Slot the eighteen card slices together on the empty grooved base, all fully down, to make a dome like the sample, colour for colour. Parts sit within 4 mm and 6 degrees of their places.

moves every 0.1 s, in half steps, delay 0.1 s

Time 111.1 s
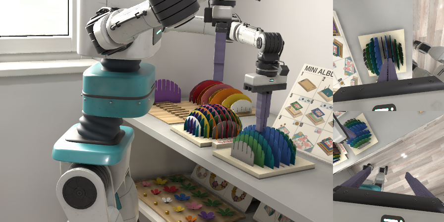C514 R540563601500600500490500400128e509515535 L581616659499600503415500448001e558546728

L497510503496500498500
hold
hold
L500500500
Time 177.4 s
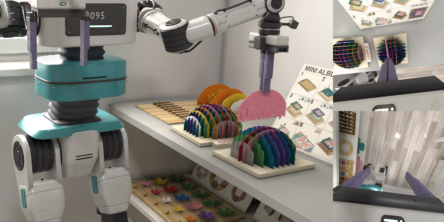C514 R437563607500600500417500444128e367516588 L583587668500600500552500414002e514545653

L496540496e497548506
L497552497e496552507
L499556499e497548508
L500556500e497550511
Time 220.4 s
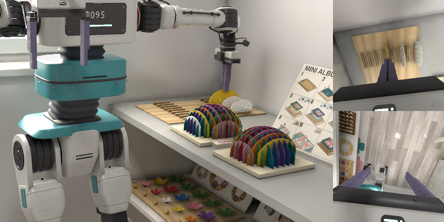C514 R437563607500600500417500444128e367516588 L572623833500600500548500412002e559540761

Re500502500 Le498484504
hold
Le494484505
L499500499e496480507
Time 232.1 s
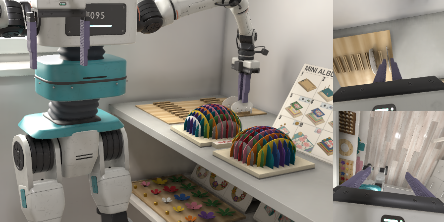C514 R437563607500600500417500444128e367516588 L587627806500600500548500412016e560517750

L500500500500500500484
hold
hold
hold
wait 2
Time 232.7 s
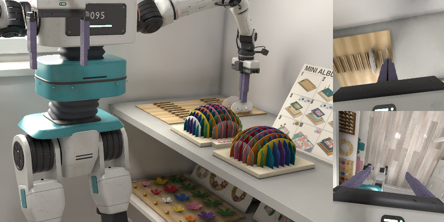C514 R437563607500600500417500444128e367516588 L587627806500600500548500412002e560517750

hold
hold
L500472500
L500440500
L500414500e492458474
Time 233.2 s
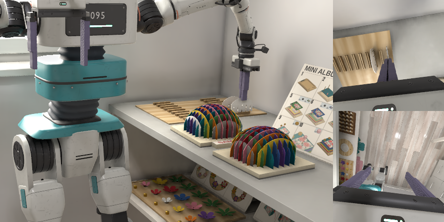C514 R438563607500600500417500444128e367516588 L587623806501600500548499412002e560516750

L497402500e490454474
L500398497e488456470
L500400489e488460467
L502410470e486458459
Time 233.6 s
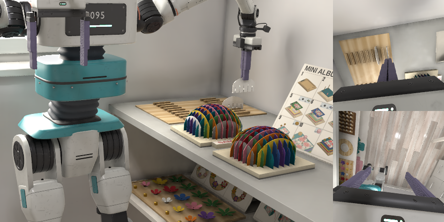C514 R437563607500600500417500444128e367516588 L587601805501600500548500412002e558506743

L503422451e486458447
L504440428e485462432
L504456411e484468422
L506472401e483474417
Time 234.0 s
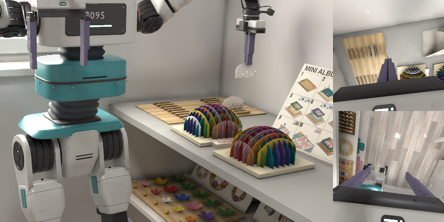C514 R437563607500600500417500444128e367516588 L588585792501600500548500412002e554496731

L508482400499498501500e480482417
L508490397e477488420
L506496395e476492421
L508498397e473498424
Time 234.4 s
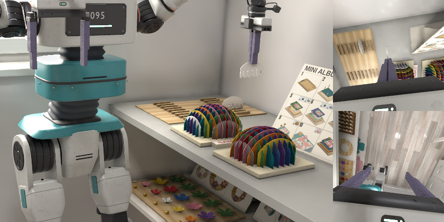C514 R437563607500600500417500444128e367516588 L589582769501600500549500413002e550492712

L508502397e470502427
L506506395499498501500e470506430
L508508397e468508434
L506510398e468512437
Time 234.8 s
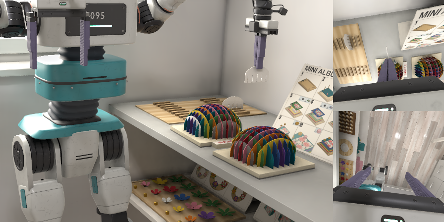C514 R437563607500600500417500444128e367516588 L591583746500600500550500413002e543492695

L508510397e465514439
L508512397e465516445
L508512397e466518449
L508512397500498500500e466518452
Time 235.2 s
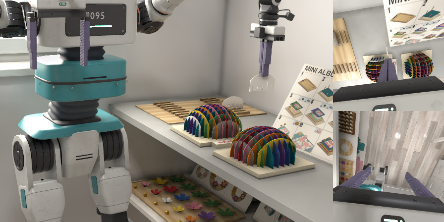C514 R437563607500600500417500444128e367516588 L592585723500600500550500413002e535496681

L508512397
L508512397
L508514397
L506514398e475520471
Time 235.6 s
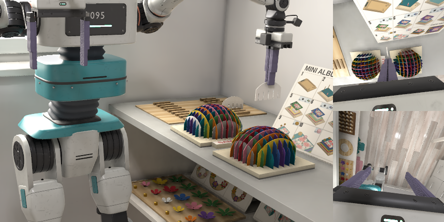C514 R437563607500600500417500444128e367516588 L593588699500600501551501414002e528501670

L508512397e478518477
L509512398
L508514397497498500500
L508512397
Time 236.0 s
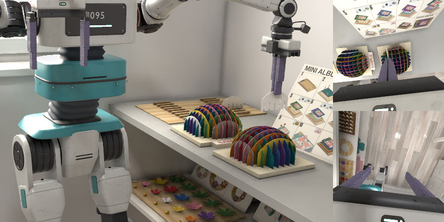C514 R437563607500600500417500444128e367516588 L595591676500600501551501414002e523507664

L508512397e496524487
L508512400499500499500e502524490
L506512407e507526493
L505510427
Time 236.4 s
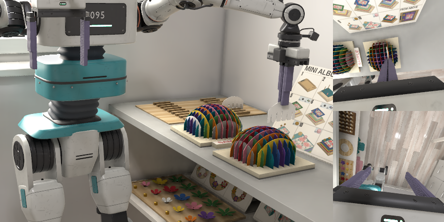C514 R437563607500600500417500444128e367516588 L596594654500600501552501414002e522513661

L506506451
L502502476
L502500493
hold
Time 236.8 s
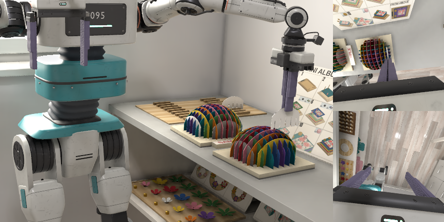C514 R437563607500600500417500444128e367516588 L596595644500600500552500414002e523517660

hold
L500524503
L499548501
L500560500
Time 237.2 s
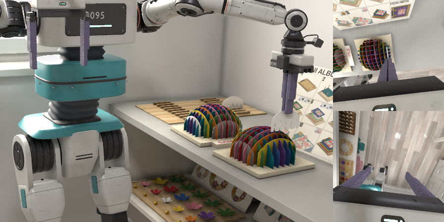C514 R437563607500600500417500444128e367516588 L596599645500600500552500414002e524518660

L500562500e506524497
L500562500
L500556500
L500544500
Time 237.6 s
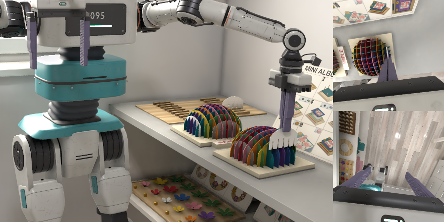C514 R437563607500600500417500444128e367516588 L596613645500600500552500414002e525525659

L500530500
L501516501
hold
L500500500
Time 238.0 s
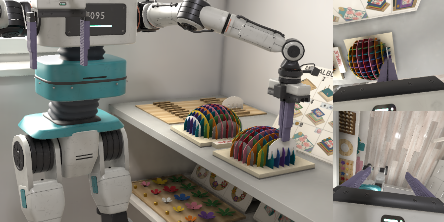C514 R437563607500600500417500444128e367516588 L596618645500600500552500414002e526529659

hold
hold
hold
L500500500500500500510
L500500500500500500508
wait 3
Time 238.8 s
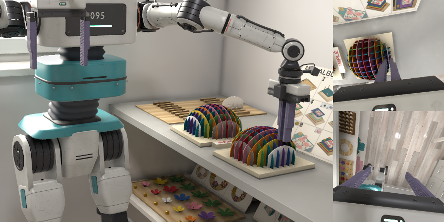C514 R437563607500600500417500444128e367516588 L596618645500600500552500414012e526529659

hold
hold
hold
L500472503
L500446508
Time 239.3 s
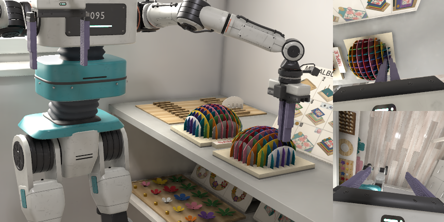C514 R437563607500600500417500444128e367516588 L596618645500600500552500414009e526529659

L495442535e489456502
L491456566501500501507e486452505
L491474587e491464505
L490492600e496472507
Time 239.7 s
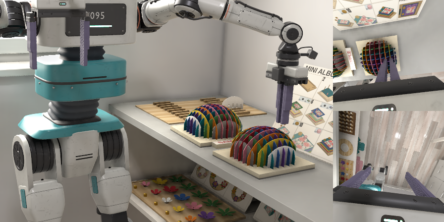C514 R437563607500600500417500444128e367516588 L595606655500600500552499414009e523520659

L488500604e504474510
L488500604500502500500e509476513
L488500604e515478516
L488502604e522480521
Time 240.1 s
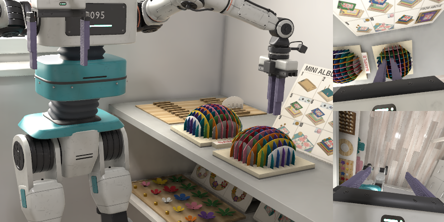C514 R437563607500600500417500444128e367516588 L593606678500600499551499414016e524514661

L490500603e526480525
L488500604e532484528
L488500604e534486531
L490500603503502500500e537486537
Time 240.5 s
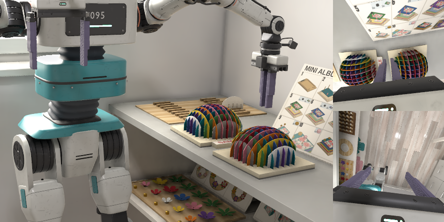C514 R437563607500600500417500444128e367516588 L591606702500600499551499414016e530509667

L490502603e541488541
L488500604e544488547
L488500604e545490551
L488500604e545492557
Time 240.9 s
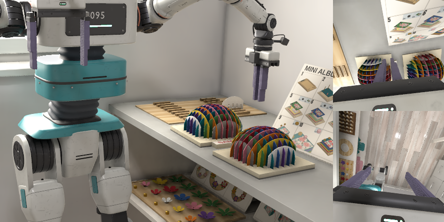C514 R437563607500600500417500444128e367516588 L588606725500600499550499413016e539506676

L490502603e545496562
L490504603e543500566
L490508603500502500500e543504569
L490512603e541508574
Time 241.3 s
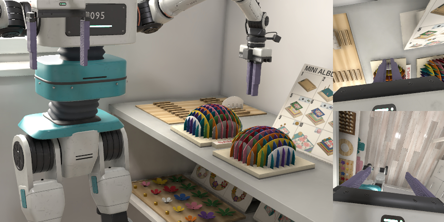C514 R437563607500600500417500444128e367516588 L586607748500600499550499413016e549504691

L490514603e537510578
L490516603503500500500e533514579
L490518603e529518580
L491522602
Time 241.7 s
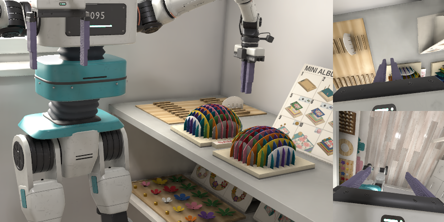C514 R437563607500600500417500444128e367516588 L584610771500600499549500413016e558507708

L490524600
L490524600501502499500
L490524600
L490524600
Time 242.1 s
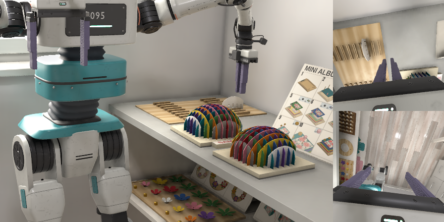C514 R437563607500600500417500444128e367516588 L582615794500600500548500412016e563513728

L491526599
L491524593
L493518572
L494512547
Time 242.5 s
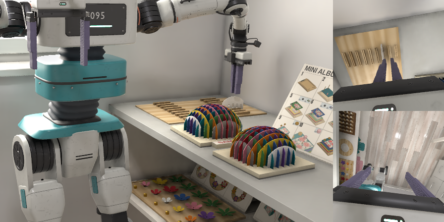C514 R437563607500600500417500444128e367516588 L580621815500600499548500412016e563523747

L498504524
hold
hold
L501502499500500500500
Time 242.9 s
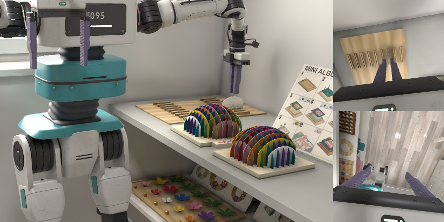C514 R437563607500600500417500444128e367516588 L579621820500600500548500412016e562526752

hold
L500500500
L500502500
L500512500
L497524500
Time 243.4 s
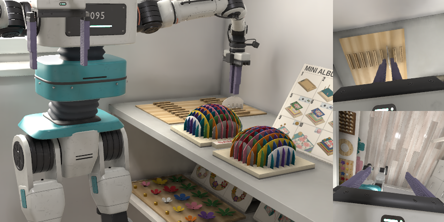C514 R437563607500600500417500444128e367516588 L580622820500600500548500412016e562526752

L497526500
L500520500
hold
L501502499
